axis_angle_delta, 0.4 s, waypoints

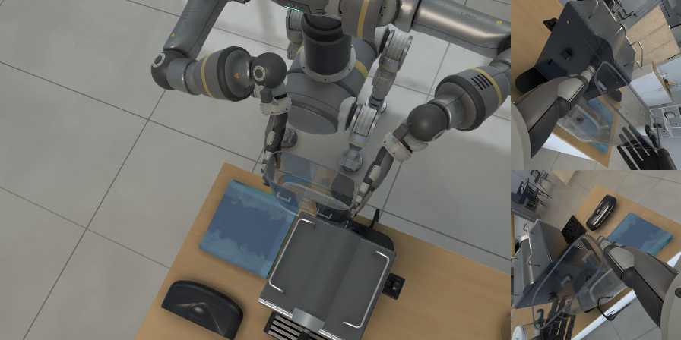R 628 183 248, 36 90 -25, 65 -44 -62, 25, tips 46 87 62, 22 121 81, 4 129 85, -14 123 80, -34 104 70. L 621 273 242, 36 -92 -17, -78 -40 47, 25, tips 48 -87 62, 23 -121 81, 4 -128 86, -15 -122 81, -34 -103 71. Camera 950 393 1222, -26 -27 -93, -42 90 -14

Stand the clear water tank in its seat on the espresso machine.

right position: 0.0 8.9 0.1; rotation: 0.15 -0.03 0.99 5.0; gripper: 3.1; thumb: 0.3 -0.5 0.6; index: 0.0 -0.1 0.0; middle: -0.2 -0.1 0.2; ring: -0.1 -1.1 1.0; little: 0.1 0.0 0.0
left position: 0.1 6.7 0.2; rotation: -0.71 0.07 0.70 0.8; gripper: 2.9; thumb: 0.5 0.6 0.6; index: -0.1 0.0 0.0; middle: -0.1 0.1 0.0; ring: 0.3 1.3 1.2; little: 0.0 0.0 0.0
